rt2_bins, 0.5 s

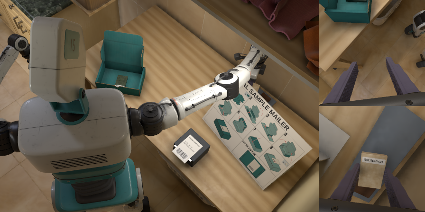R 336 -768 73, -7 -10 -99, 83 -56 0, 52. L 494 128 122, -5 -42 -91, -99 12 0, 62. Base. Camera -463 -167 1430, 48 -10 -87, -16 -99 2

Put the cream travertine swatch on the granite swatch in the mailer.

0 145 143 136 128 128 129 164 128 128 128 128 128 128 132 128 128 128
